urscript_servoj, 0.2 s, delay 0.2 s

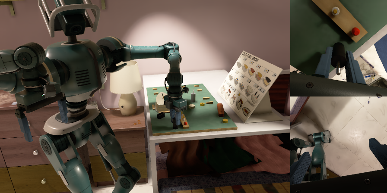R joints 10 107 11 123 -65 97 -145, 307 -370 275, 0 0 -100, 0 -100 0, 110. L joints 86 48 -100 110 -97 78 129, 423 196 53, 0 0 -100, 92 -40 0, 25. Torso joints 387. Base. Camera 901 -714 603, -53 76 -38, 83 56 -6
servoj([0.1686, 1.8620, 0.1852, 2.1510, -1.1318, 1.6994, -2.5308]) # right
rq_move(0) # right
servoj([1.4999, 0.8464, -1.7474, 1.9198, -1.6958, 1.3672, 2.2525]) # left
rq_move(198) # left
set_torso([0.387])
set_base([0.000, 0.000, 0.0000])

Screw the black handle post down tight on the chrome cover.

servoj([0.1702, 1.8609, 0.1843, 2.1513, -1.1322, 1.7003, -2.5305]) # right
servoj([1.5159, 0.8519, -1.7361, 1.9303, -1.6790, 1.3864, 2.2665]) # left
rq_move(221) # left
set_base([0.000, 0.000, -0.0001])
